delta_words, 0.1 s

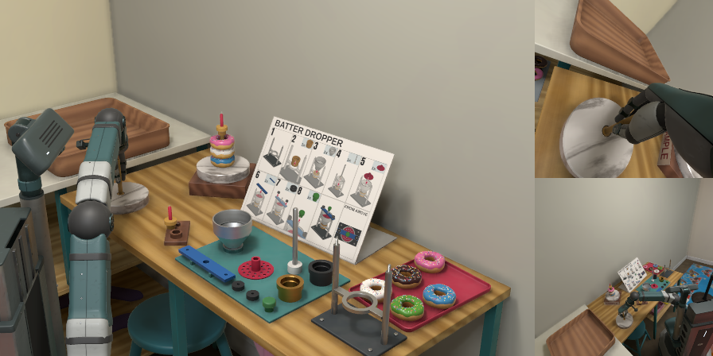R -425 892 1949, 2 100 0, -6 0 100, 2, tips 15 39 124, 21 57 125, 4 55 125. Base. Camera 971, 0 42 91, 100 1 0

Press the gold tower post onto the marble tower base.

R up 4 tipaway 0 close 2t502512495i500492498m500496498 B500500500
